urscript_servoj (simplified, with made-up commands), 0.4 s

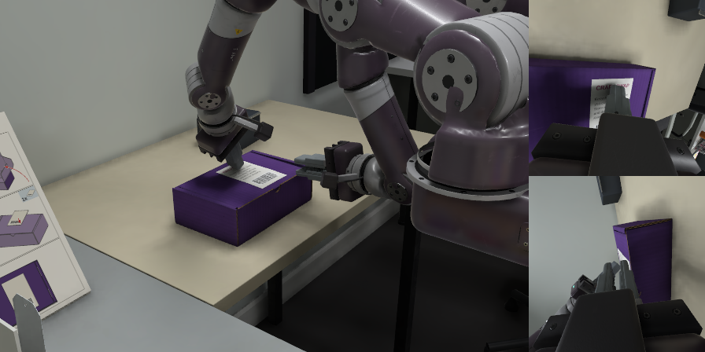R joints -35 77 11 117 40 -100 105, 468 -74 98, 98 -8 -17, -17 0 -99, 12. L joints -11 70 -6 81 67 30 -46, 596 -22 93, 23 -52 -82, -4 -85 53, 0. Torso joints 748. Base. Camera -154 782 543, 59 -70 -40, -77 -64 -1
right: servoj([-0.6161, 1.3499, 0.1885, 2.0498, 0.7025, -1.7472, 1.8402])
right: rq_move(222)
left: servoj([-0.1965, 1.2299, -0.1046, 1.4107, 1.1726, 0.5253, -0.7993])
left: rq_move(255)
set_torso([0.748])
set_base([0.000, 0.000, 0.0000])

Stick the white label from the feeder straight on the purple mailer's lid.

right: servoj([-0.2612, 1.3251, 0.0725, 2.2768, 0.3484, -1.8280, 1.7282])
right: rq_move(191)
left: servoj([-0.2123, 1.1533, -0.0370, 1.5347, 1.3759, 0.4834, -1.0173])
